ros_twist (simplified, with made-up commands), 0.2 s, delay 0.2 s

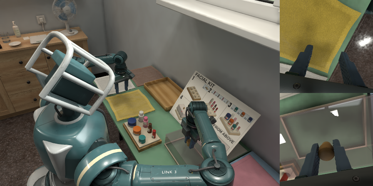R 470 -197 100, 0 0 -100, -20 -98 0, 25. L 399 284 150, 0 1 -100, -100 1 0, 50. Base. Camera -69 -556 823, 47 66 -59, 82 -58 1

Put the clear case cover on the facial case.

right_twist: {linear: {x: -0.012, y: 0.005, z: 0.151}, angular: {x: 0.00, y: 0.00, z: 0.00}}
right_gripper: {position: 0.018}
left_twist: {linear: {x: 0.000, y: 0.000, z: 0.000}, angular: {x: 0.00, y: 0.00, z: 0.00}}
left_gripper: {position: 0.050}
cmd_vel: {linear: {x: 0.000, y: 0.000}, angular: {z: 0.00}}
